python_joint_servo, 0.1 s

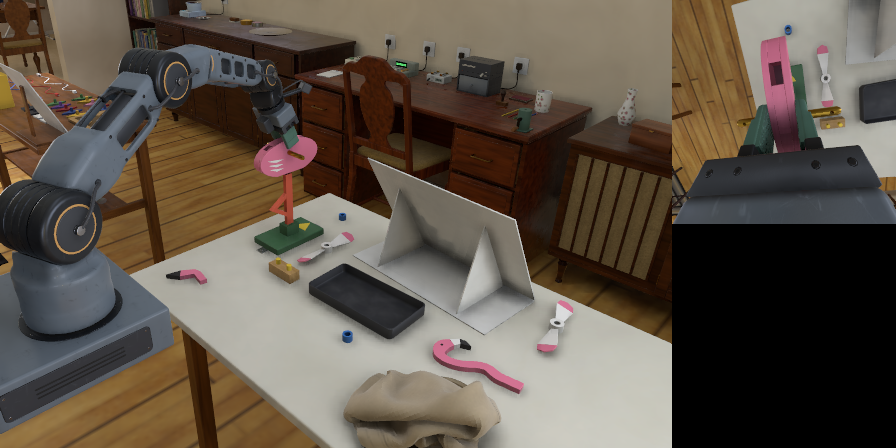R joints -20 53 54 -11 49 -154, 706 209 1068, 42 0 -91, 0 -100 0, 29. Torso joints 585. Base. Camera -167 -838 1556, 62 62 -47, 71 -71 1
arm.servo_j([-0.352, 0.931, 0.950, -0.188, 0.860, -2.691])
arm.gripper.move(0.029)
torso.move(0.585)
base.move(0.000, 0.000, 0.000)

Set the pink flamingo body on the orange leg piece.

arm.servo_j([-0.353, 0.925, 0.968, -0.186, 0.839, -2.697])
arm.gripper.move(0.000)
base.move(0.000, 0.000, 0.001)
